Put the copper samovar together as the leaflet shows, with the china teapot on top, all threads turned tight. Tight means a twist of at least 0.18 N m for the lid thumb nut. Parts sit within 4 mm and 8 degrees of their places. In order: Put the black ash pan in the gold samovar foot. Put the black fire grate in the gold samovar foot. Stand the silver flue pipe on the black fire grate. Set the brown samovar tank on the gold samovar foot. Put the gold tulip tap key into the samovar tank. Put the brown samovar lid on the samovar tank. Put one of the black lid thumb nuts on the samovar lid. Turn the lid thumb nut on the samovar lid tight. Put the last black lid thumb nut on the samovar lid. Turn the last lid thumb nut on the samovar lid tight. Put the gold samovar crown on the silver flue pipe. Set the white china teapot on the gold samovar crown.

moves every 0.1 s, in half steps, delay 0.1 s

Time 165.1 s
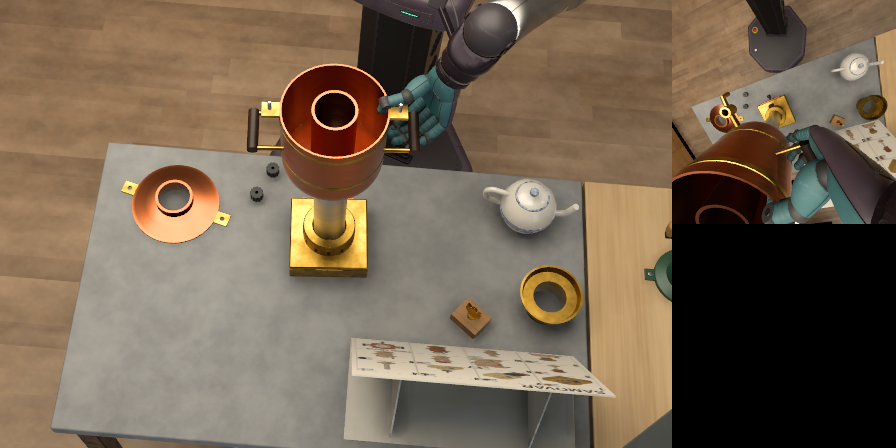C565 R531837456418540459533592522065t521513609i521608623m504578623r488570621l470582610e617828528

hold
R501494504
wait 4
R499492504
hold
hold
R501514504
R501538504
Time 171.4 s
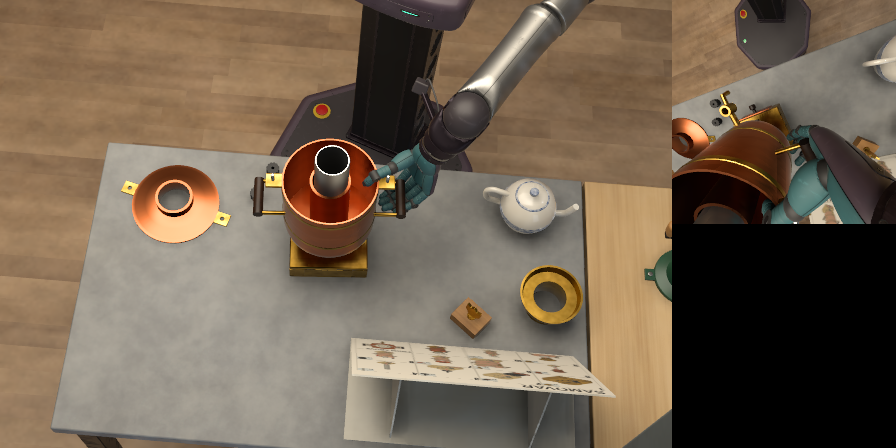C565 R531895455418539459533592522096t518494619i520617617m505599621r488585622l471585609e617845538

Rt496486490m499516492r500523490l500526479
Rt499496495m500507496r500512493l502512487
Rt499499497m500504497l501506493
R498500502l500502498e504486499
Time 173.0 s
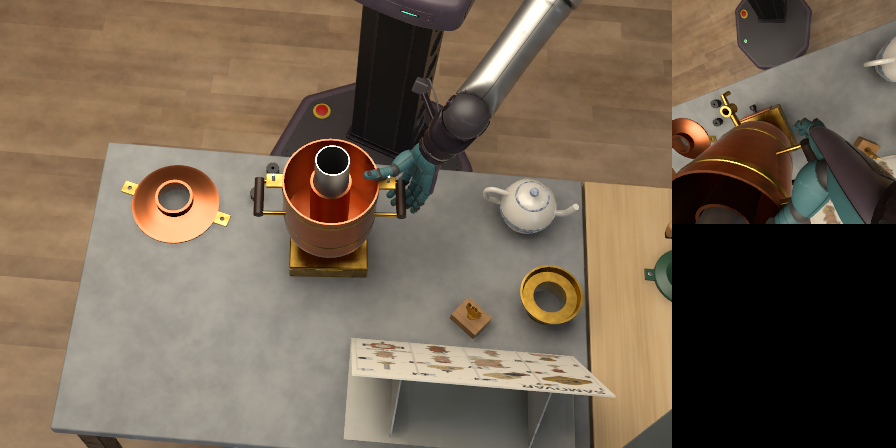C565 R531895456418539459533592522096t515464607i521630607m504630608r488630605l469625584e614807527

R542486507e498464521
R565478509e515484548
R575472509t499500499
R575464509
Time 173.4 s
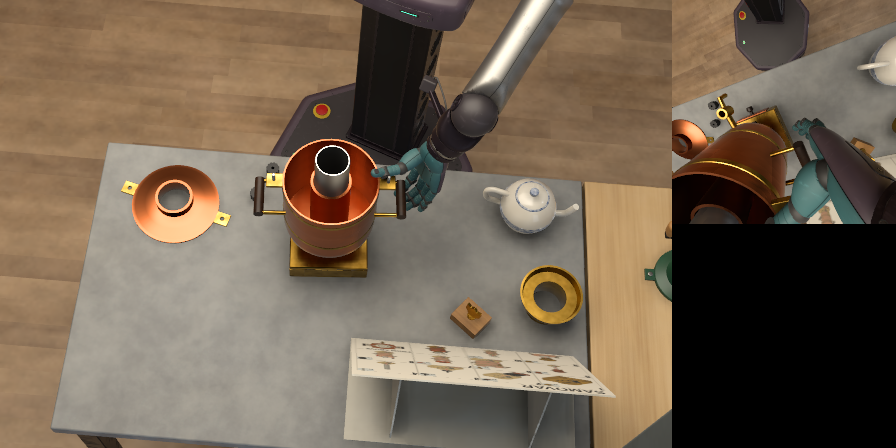C565 R535894456418539459533592522096t516463607i521630607m504630608r488630605l469625584e612799527

R568456508
R558448508
R548446508
R531456505
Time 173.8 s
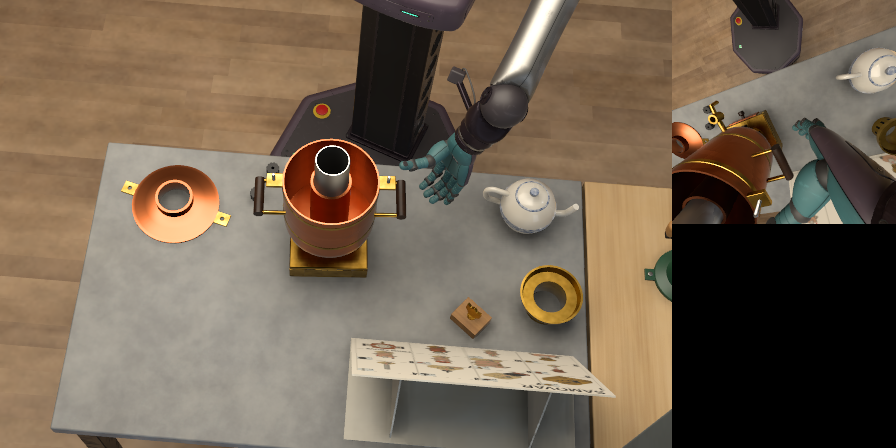C565 R547888457418539459533592522096t515463606i521630607m504630608r488630605l469625584e615798537

hold
hold
hold
hold
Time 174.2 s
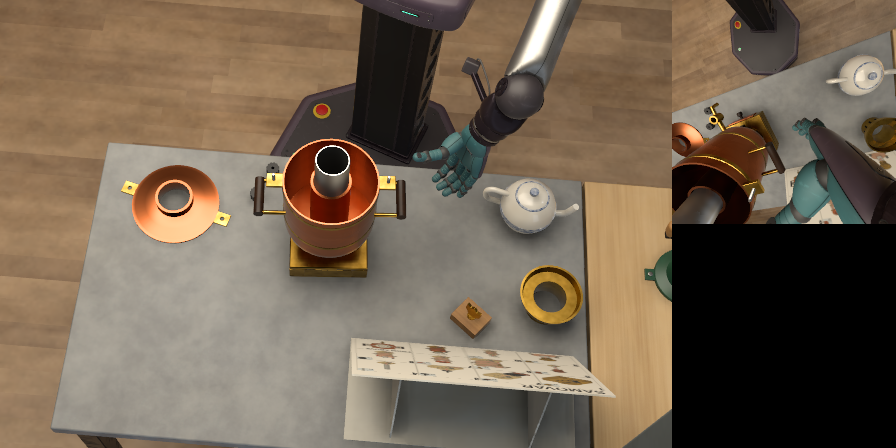C565 R551883458418539459533592522096t515463606i521630607m504630608r488630605l469625584e616797541

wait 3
R498500500
hold
hold
R498500500t500501501i499499501m500499501
Rt501505506i498494506m499485506r499492504l500499501
Rt501512511i496486512m500442502r499456510l501483515
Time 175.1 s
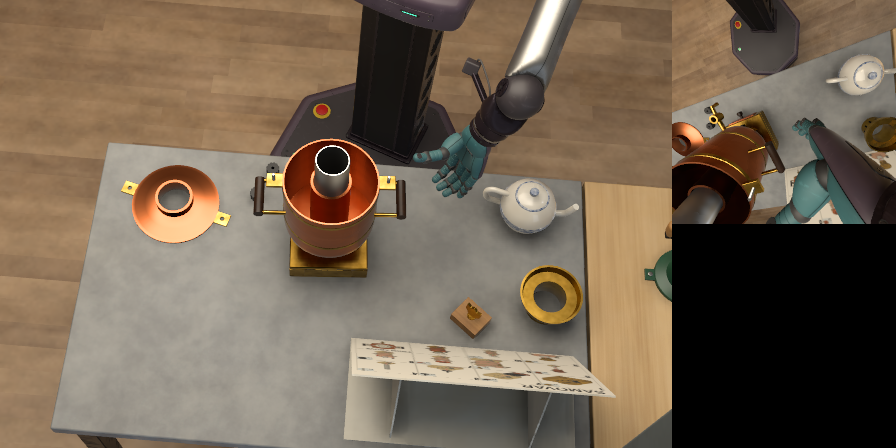C565 R551883458418539459533592522096t515464606i521629608m504630608r488630605l469625584e616797541

Rt499519514i495483513m501421478r501420488l506441518
Rt500518511i496482510m502435462r502424465l508420490
Rt502513507i498487506r501456456l507436459
Rt502507503m501492485r501487473l503473458
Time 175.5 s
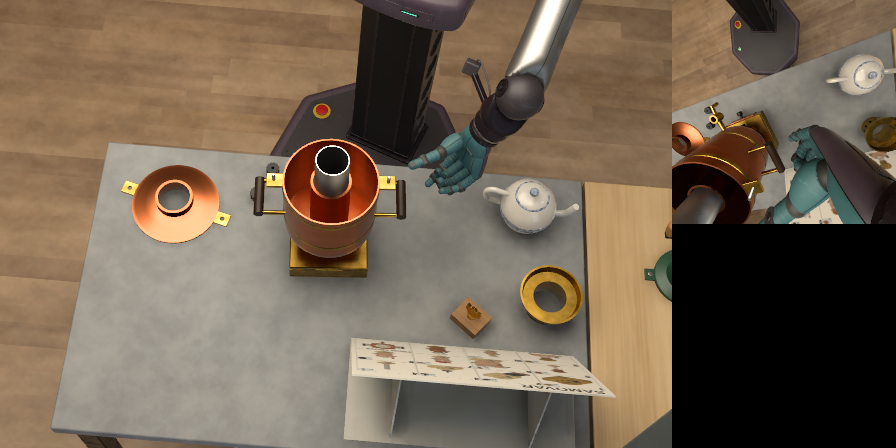C565 R551883457418539459533592522080t515483621i516610622m505548585r488546587l477551594e616797541

Rt500503501m501498494r501498487l501496480
Rl501500494
Rr500500498l500501497
Rr500500498l501500498
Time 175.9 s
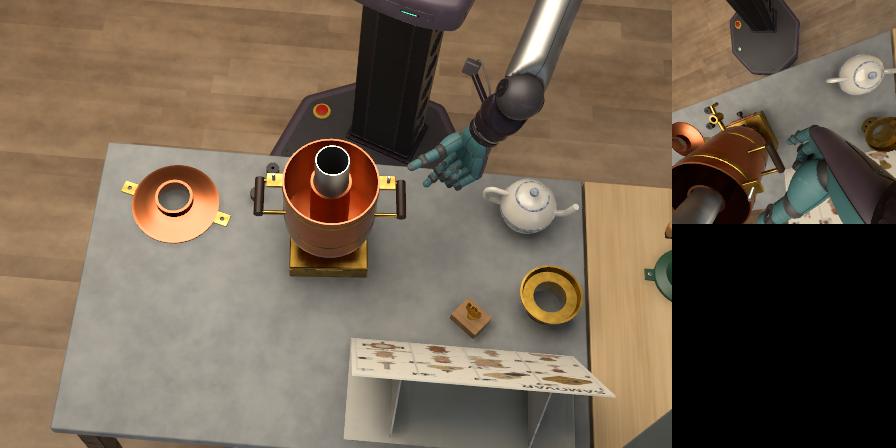C565 R551883457418539459533592522072t516488623i515605624m506544575r490541567l479539561e616797541

Rl500500499
R500500498497502496500t500517502i500483502
R501500492494508491500
R503500481491514483500t500515501i500485501
R505498473485522474500t500510500i500490500
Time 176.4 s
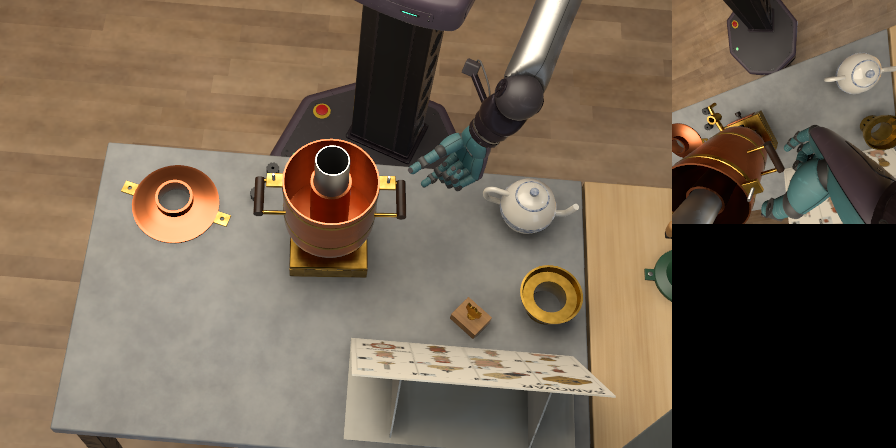C565 R551883457418540460535591520049t516502625i515590626m506544574r490541566l478539560e616797541

R508498466482528469500t499511500i499489500
R508498462480532465500t500513500i500489500
R507500460479532463500t500511500i500489500
R507500458479534461500t500509500i500494500
